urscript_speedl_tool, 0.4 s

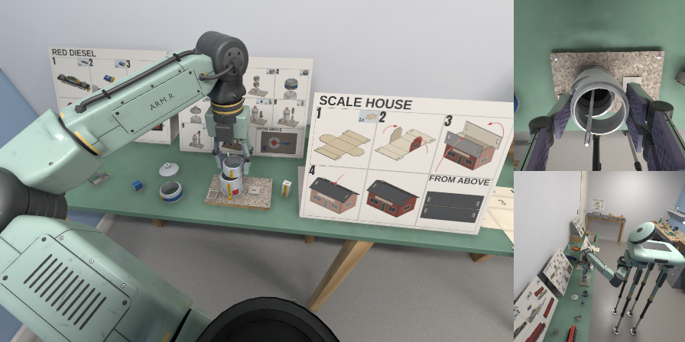R -59 359 392, 0 100 0, 99 0 -14, 56. Base. Head 7 45. Camera 466, 0 70 71, 100 0 0

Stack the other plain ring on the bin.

speedl(in_tool([-0.011, -0.016, 0.012, 0.00, 0.00, 0.00]), a=5)
rq_move(140)
set_base([0.000, 0.000, 0.000])
set_head([0.00, 0.00])
